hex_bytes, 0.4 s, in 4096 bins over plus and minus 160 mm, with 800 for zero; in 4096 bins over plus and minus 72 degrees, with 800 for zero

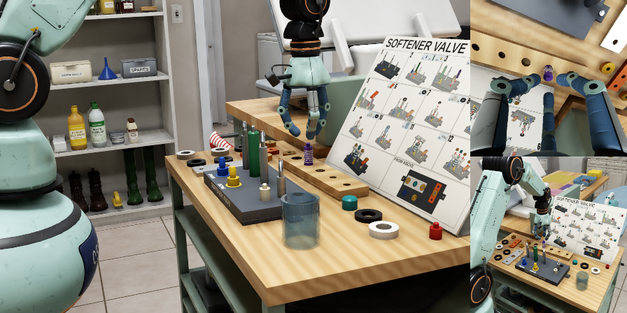R 133 247 1076, 0 100 0, -14 0 99, 28, tips 0 -22 147, 19 11 147, -19 11 147. Base. Camera 340, -1 26 96, 100 5 0

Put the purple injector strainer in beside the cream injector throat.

7F37FB910800800800CCA800800800800800800800800800800800800
